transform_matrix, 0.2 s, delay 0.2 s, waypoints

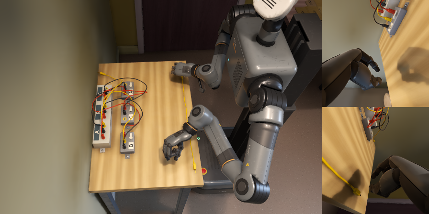R 320 -223 59, 9 -69 -72, 98 -8 21, 7, tips 17 30 123, 25 63 125, 6 44 75, -13 40 66. L 391 274 85, 8 62 -78, -97 -13 -20, 6, tips 17 -30 124, 25 -63 125, 6 -44 75, -13 -40 67. Base. Camera 480 724 1187, -4 -54 -84, -100 6 1
right matrix: 0.201 0.975 0.094 0.320 0.723 -0.083 -0.686 -0.223 -0.661 0.206 -0.722 0.059; gripper: 0.007; thumb: 0.017 0.030 0.123; index: 0.025 0.063 0.125; middle: 0.006 0.044 0.075; ring: -0.013 0.040 0.066
left matrix: 0.222 -0.972 0.076 0.391 -0.774 -0.128 0.619 0.274 -0.592 -0.196 -0.781 0.085; gripper: 0.006; thumb: 0.017 -0.030 0.124; index: 0.025 -0.063 0.125; middle: 0.006 -0.044 0.075; ring: -0.013 -0.040 0.067
base: 0.000 0.000 0.000

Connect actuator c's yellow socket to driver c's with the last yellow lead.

right matrix: 0.200 0.975 0.092 0.296 0.707 -0.078 -0.702 -0.224 -0.678 0.206 -0.706 0.049; ring: -0.014 0.041 0.066
left matrix: 0.212 -0.974 0.087 0.311 -0.708 -0.092 0.700 0.278 -0.674 -0.209 -0.709 0.055; thumb: 0.018 -0.030 0.124; index: 0.025 -0.062 0.125; ring: -0.013 -0.040 0.068
base: 0.000 0.000 0.001
